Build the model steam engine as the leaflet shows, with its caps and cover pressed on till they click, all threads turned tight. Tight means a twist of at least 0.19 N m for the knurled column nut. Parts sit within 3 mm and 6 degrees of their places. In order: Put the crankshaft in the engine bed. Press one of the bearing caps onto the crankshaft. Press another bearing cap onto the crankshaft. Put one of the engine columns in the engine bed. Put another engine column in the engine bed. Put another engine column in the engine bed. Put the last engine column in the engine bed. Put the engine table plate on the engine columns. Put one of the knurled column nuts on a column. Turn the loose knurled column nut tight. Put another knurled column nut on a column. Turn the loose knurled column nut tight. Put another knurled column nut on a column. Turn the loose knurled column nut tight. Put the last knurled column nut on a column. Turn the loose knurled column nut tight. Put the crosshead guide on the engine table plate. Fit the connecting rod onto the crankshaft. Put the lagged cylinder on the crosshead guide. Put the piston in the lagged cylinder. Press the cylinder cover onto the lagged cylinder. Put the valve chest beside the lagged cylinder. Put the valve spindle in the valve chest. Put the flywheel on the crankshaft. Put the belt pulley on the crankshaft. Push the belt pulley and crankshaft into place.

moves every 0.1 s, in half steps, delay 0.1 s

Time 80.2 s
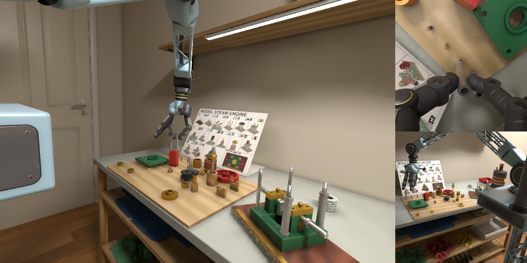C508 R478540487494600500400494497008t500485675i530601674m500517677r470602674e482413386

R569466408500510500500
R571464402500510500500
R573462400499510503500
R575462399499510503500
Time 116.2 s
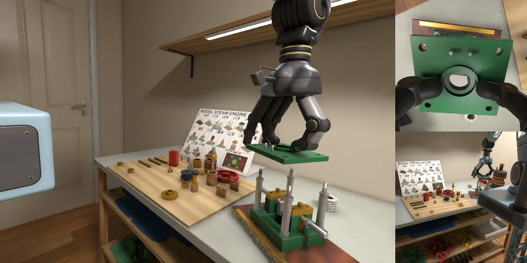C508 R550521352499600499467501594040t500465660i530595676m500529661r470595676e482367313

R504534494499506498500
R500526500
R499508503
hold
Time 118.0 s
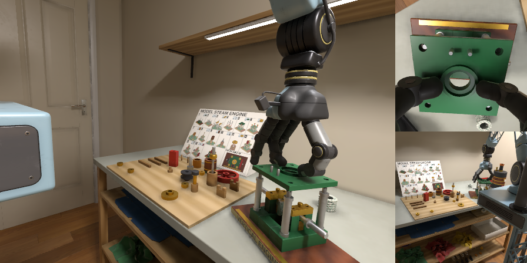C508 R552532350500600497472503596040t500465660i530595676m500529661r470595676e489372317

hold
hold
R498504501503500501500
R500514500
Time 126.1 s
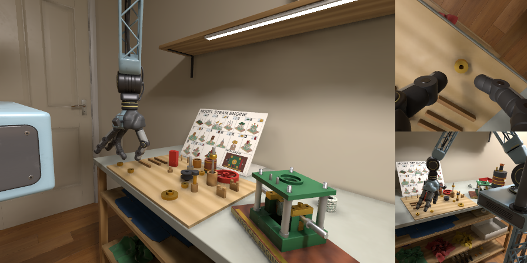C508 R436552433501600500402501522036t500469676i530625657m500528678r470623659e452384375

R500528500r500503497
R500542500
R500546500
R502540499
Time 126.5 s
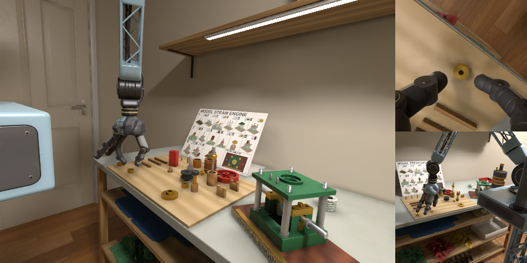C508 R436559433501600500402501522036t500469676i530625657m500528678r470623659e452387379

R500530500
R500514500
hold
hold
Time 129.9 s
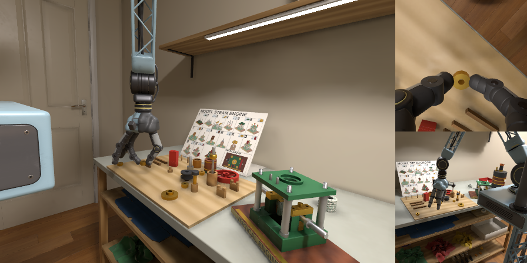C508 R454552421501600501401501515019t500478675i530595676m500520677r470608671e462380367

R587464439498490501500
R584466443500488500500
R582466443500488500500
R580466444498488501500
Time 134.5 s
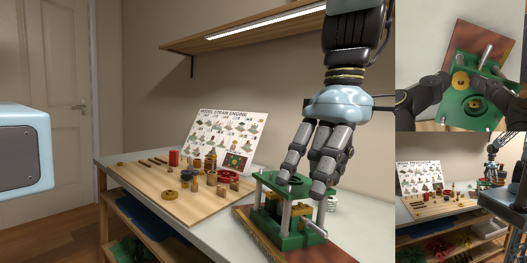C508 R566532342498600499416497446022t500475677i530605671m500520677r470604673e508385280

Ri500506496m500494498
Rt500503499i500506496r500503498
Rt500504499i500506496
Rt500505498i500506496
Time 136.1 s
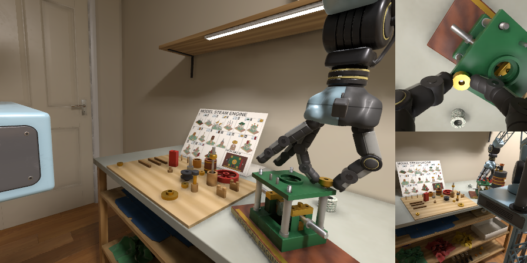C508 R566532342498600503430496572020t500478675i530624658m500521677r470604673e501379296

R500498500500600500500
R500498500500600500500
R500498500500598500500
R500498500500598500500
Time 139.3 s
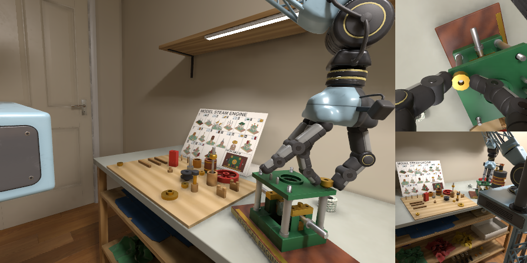C508 R566532341496600500401496513020t500477676i530625656m500520677r470604673e480395372

Rm500495498
R501498497t500501500i500501499m500498500r500501499
R502494499t500501501i500500501m500501500r500501500
R500494500500476500500t500500501i500501500m500501500
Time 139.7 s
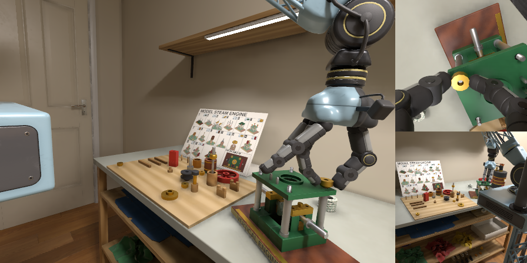C508 R566532341496600500401496513022t500475676i530625656m500520677r470602674e480395372

R500494500501444502500t500499500m500501499r500502499
R500496500501420502500m500501500
R500498500500406500500t500497500i500499501m500503500r500501499
R500500500500400500500t500496500m500503500
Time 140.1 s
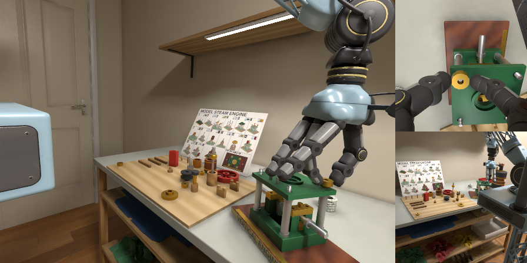C508 R566531341496600498405495469024t500475676i530626656m500522677r470605673e481392368

R500500500500398500500t500497500r500501499
R500500500500400500500r500508495
R500498500502400499500m500501501r500514490
R498498501502400499500m500501501r500513491
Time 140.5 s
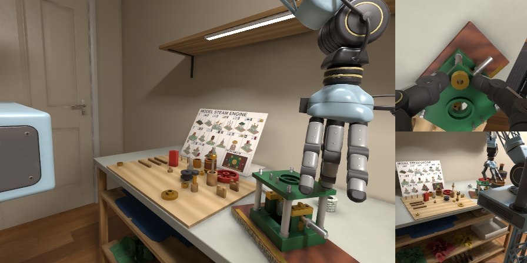C508 R566531341498600496452495412030t500471676i530625656m500525677r470609669e482386359

R499498498500400500500i500499500r500509492
R500500500500400500500r500508493
R500500500500400500500
R500498500500400500500
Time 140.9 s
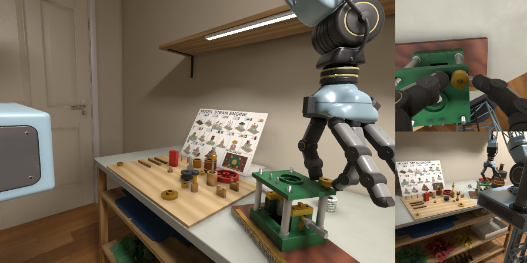C508 R566531341501600495526495403031t500471676i530624657m500526678r470622659e484380348

R498498501500400500500i500501500
R500500500500402500500r500501499
R499500498502404499500
R500500500503404501500
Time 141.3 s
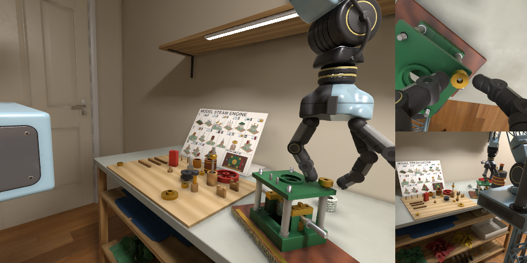C508 R566531341504600497584495447031t500471676i530626656m500526678r470624657e486376338

R500498500501404502500
R500500500500404500500
R500500500500404500500
R499498498502404499500
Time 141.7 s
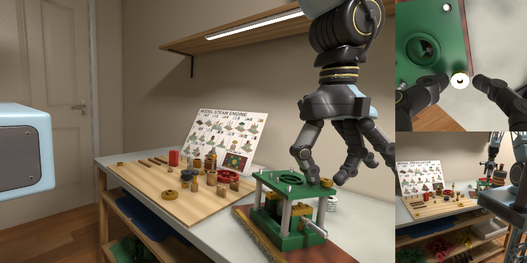C508 R566531342504600500599496516031t500471676i530625657m500526678r470624657e489374327

R502498499502404499500
R500500500500404500500
R500500500500404500500
R500500500501406502500
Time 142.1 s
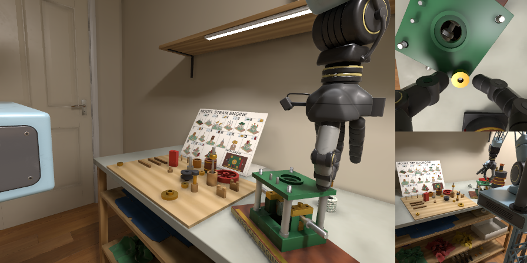C508 R566531342503600503563496577031t500471676i530625657m500526678r470624657e492374316

R501500497501404502500
R500500500500402500500
R498500501500400500500
R498500501500400500500
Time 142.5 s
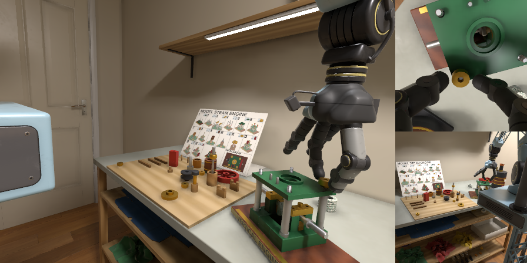C508 R566531342500600504496496600031t500471676i530625657m500526678r470624657e496375306

R502502499501400502500
R502500499501400502500
R500500500500398500500
R498502501502402499500
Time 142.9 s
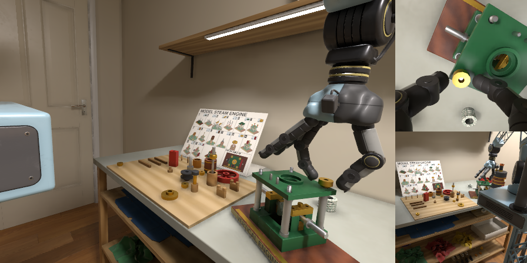C508 R566531342497600503428496570031t500471676i530625657m500526678r470624657e501378297

R500504500502414499500
R500504500500438500500
R500502500500472500500
R500500500500494500500
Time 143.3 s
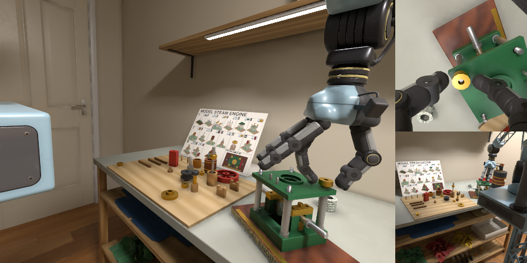C508 R566532342496600501402496521031t500471676i530625657m500526678r470624657e504381290

hold
hold
Rt500506500i500501499m500483496r500502498
Rm500481495
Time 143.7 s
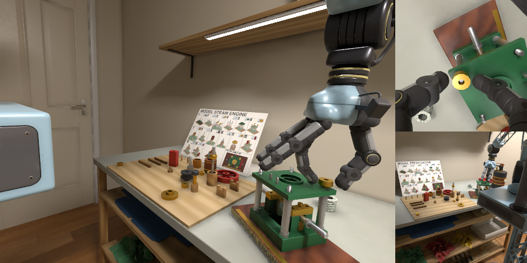C508 R566532342496600501402496521031t500471676i530625657m500525678r470624657e504381289

Ri500501499m500482494
Rt500503499m500479491
Rt500505499
Rt500507498
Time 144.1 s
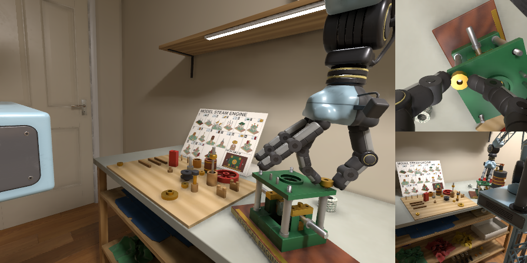C508 R566532342496600501402495521020t500475676i530625657m500518677r470626655e504381289

Rt500510497
Rt500512496
Rt500513496
Rt500514495
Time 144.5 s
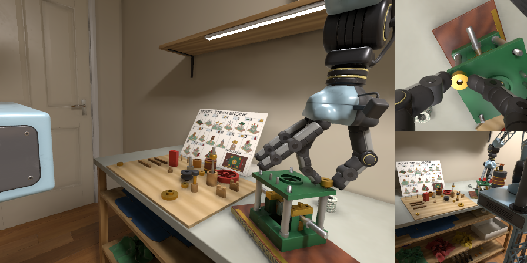C508 R566532342496600501402495521019t500476676i530625657m500518677r470626655e504381289

hold
hold
R502498499500532500500
R502498499500566500500
R502498499500588500500
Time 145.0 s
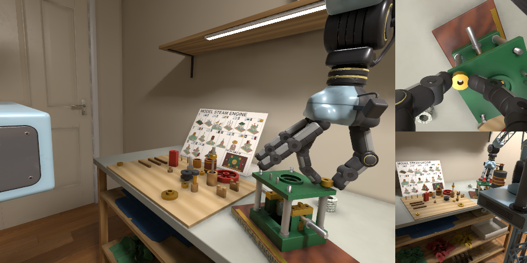C508 R566532342496600502404495529019t500477676i530625657m500519677r470626655e504381290

R502498499500600500500
R502498499500604500500
R500498500500604500500
R500498500500602500500
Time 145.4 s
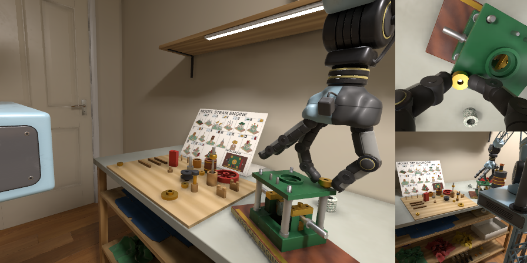C508 R566532342497600504446495584019t500477676i530625657m500519677r470626655e500378298

R502498499498602501500
R500498500498600501500
R499498498500598500500
R499498498499596498500t500501500
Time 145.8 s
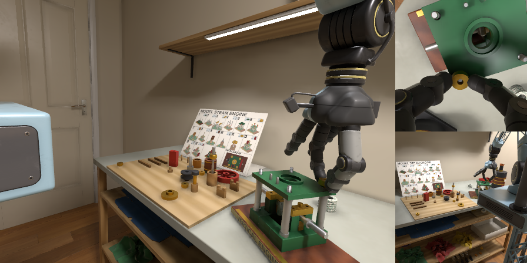C508 R566532342500600504519496598019t500477676i530625657m500518677r470626655e496375308

R499498498498596501500
R499498498498596501500
R499500496500596500500t500505498
R497500497500596500500t500507497
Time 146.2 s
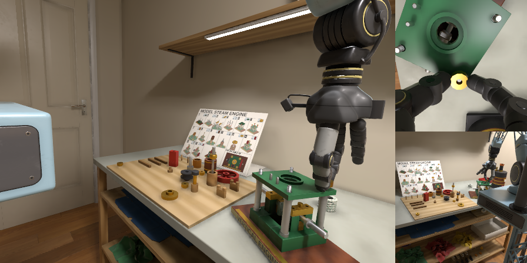C508 R566532342503600503579496561020t500474677i530625657m500517677r470626655e492374318

R497500497498596501500t500510496
R496500499498596501500
R496498499498596501500
R496498499498596501500t500503500
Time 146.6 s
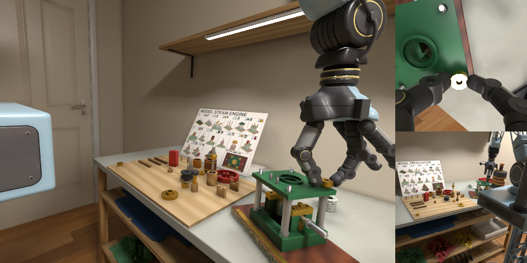C508 R567532342504600500600496494019t500475676i530625657m500517677r470626655e489375329

R496500499498596501500t500505500
R496500499500596500500t500507499
R496500501500598500500t500510498
R496500501498600501500t500513496
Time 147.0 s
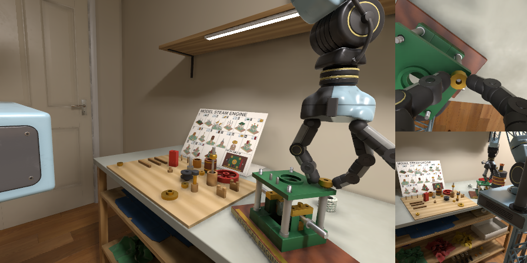C508 R567532341503600497570496429019t500474677i530625657m500517677r470626655e486377339

R497500503498600501500t500515495
R497500503498600501500
R499500503498600501500
R499500503500600500500
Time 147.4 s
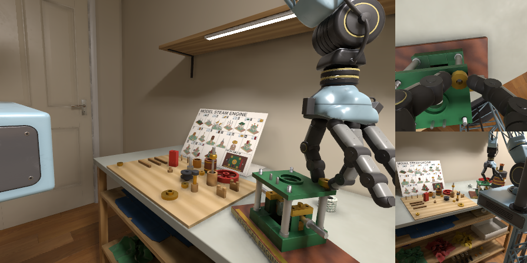C508 R566532341500600496503496400019t500476677i530625657m500518677r470626655e483381351

R498500501500600500500
R500500500501600502500
R500500500499600503500
R500500500498600501500
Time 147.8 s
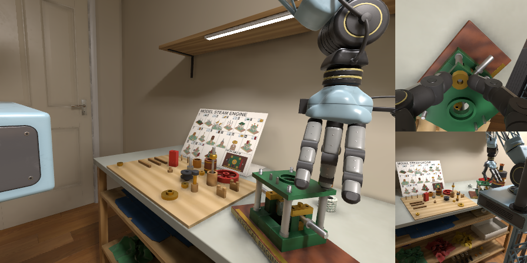C508 R566532341497600497434496425018t500477677i530625657m500518677r470626655e482387361

R500500500498600501500
R500500500500594500500
R500500500500582500500
R500500500500554500500
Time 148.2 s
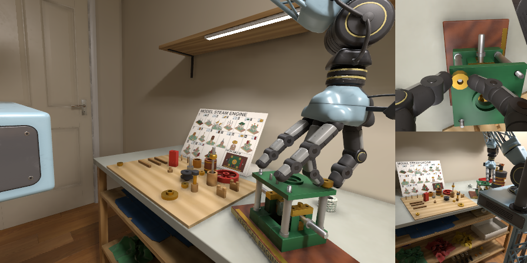C508 R566532341496600499401495489018t500477676i530625657m500518677r470626655e481394370

R500500500500522500500
hold
hold
Rt500500499m500487495
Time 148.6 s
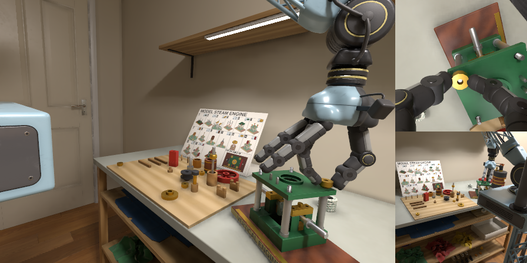C508 R566532341496600500401496513018t500477676i530625657m500518677r470626655e480395373

R500498500500494500500t500500499i500501500m500497499
R500496500500468500500t500501500m500501500
R502496499500438500500t500501500
R501498497500418500500t500501500m500501500
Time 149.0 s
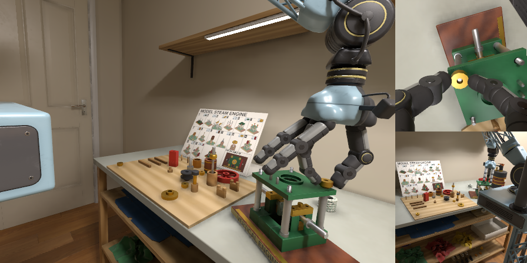C508 R566532341496600500400496497022t500475677i530625657m500520677r470626655e480394371

R500498500500406500500t500499500m500501500
R500498500500402500500t500496500m500503500
R498500501500400500500t500495500m500504500
R500500500500398500500
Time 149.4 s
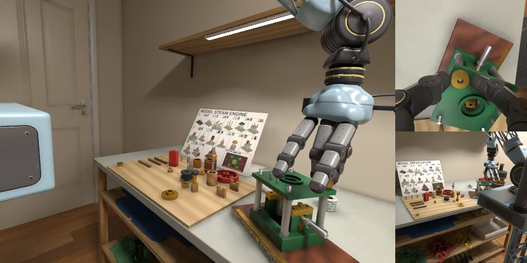C508 R566531341497600497425495434026t500473677i530625656m500522677r470626655e481389363

R500498500500398500500t500499499r500499501
R500498500500398500500
R500500500502398499500
R498500501502398499500t500501500m500501501r500499501
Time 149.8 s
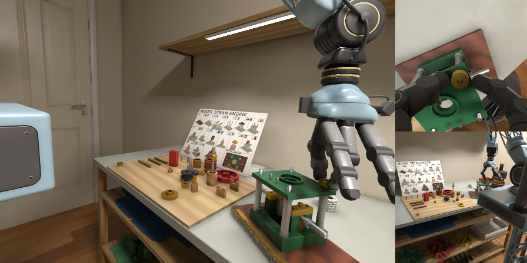C508 R566531341500600495493495400031t500471676i530625656m500525677r470626656e483383354

R499500498500400500500
R500498500500402500500
R500500500500404500500
R500498500500404500500
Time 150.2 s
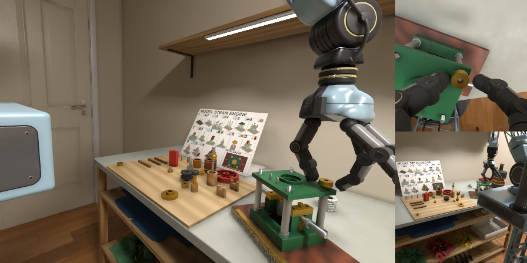C508 R566532342503600496563495422031t500472676i530625656m500526678r470625656e485378343

R498498501500402500500
R500500500503402501500
R499500498503404501500
R499500498500404500500
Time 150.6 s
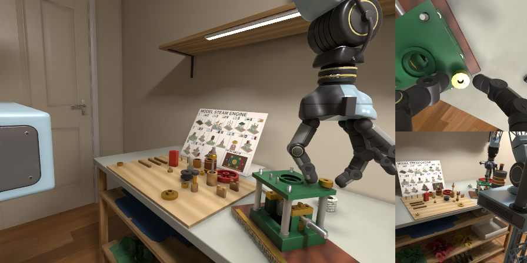C508 R566532342504600499599496484031t500472676i530625656m500526678r470625656e487375332

R500498500500402500500
R500498500500402500500
R502500499503404501500
R500500500503404501500
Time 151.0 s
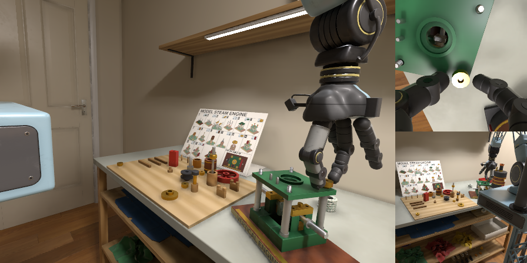C508 R566531342504600502584496554031t500472676i530625656m500526678r470625656e491374321

R502500499500402500500
R500500500500402500500
R500500500500402500500
R499500498500402500500
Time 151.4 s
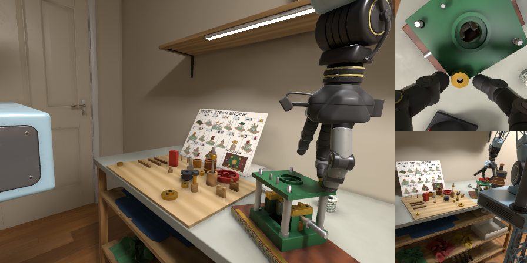C508 R566531342501600504526496596031t500472676i530625656m500526678r470625656e495375311

R499500498501400502500
R500500500501398502500
R500500500502398499500
R500500500502398499500
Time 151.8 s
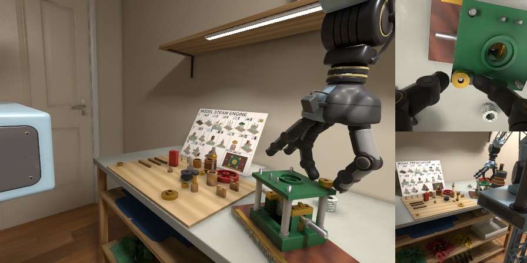C508 R566531342498600504453496588031t500472676i530625656m500526678r470625656e499377301

R500500500500398500500
R501502502500404500500
R500504500500414500500
R500504500500436500500
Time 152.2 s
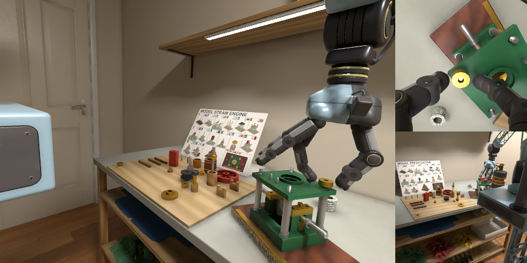C508 R566532342496600502406496533031t500472676i530625656m500526678r470625656e503380292

R500502500500468500500
hold
hold
hold
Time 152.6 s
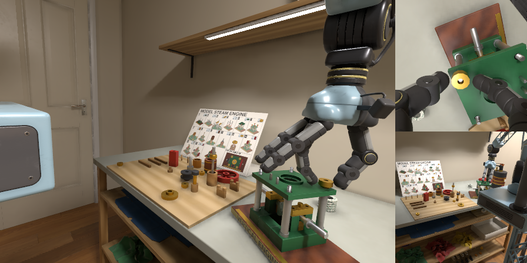C508 R566532342496600501401496512031t500472676i530625656m500526678r470625656e505382289

Rt500505500i500501499m500485498r500501499
Rm500481494
Rm500481494
Rt500504500m500479491
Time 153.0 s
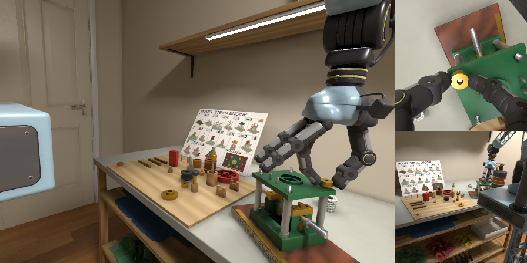C508 R566532342496600501401496512021t500475676i530626656m500518677r470626656e505382289

Rt500506499m500479491
Rt500509498
Rt500511497
Rt500513496
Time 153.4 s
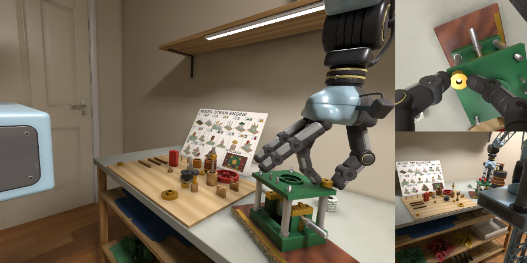C508 R565532342496600501401496512019t500475677i530626656m500517677r470626656e505381289

Rt500515495
hold
hold
R502500499500532500500
R502500499500566500500
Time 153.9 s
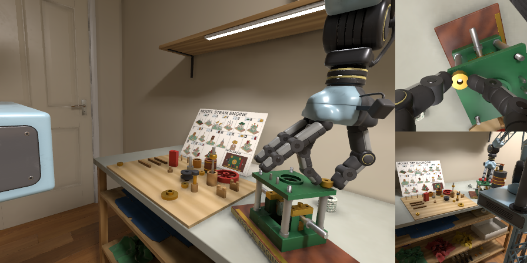C508 R566532342496600501401496512018t500476676i530626656m500518677r470626656e505382289

R503498501500588500500
R502498499500598500500
R502500499500602500500
R500498500500604500500
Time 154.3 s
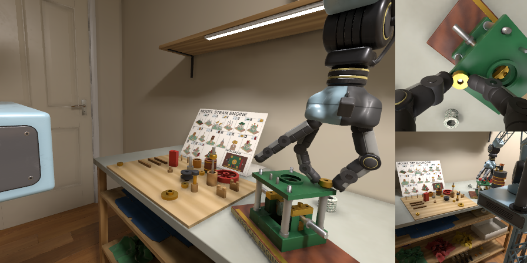C508 R566532342497600503424495565018t500477676i530626656m500518677r470626656e502379295

R500498500500604500500
R500498500500602500500
R500498500500602500500
R499498498500600500500
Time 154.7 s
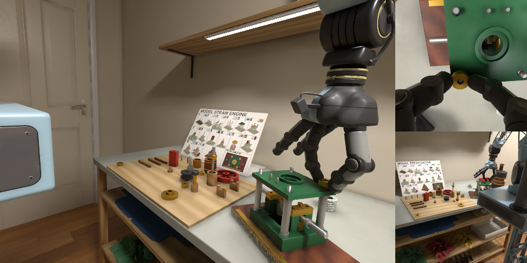C508 R566532342499600505491495600018t500477676i530626656m500518677r470626656e498376304

R500500500500598500500
R499500498498598501500
R499500498498598501500
R500500500500596500500
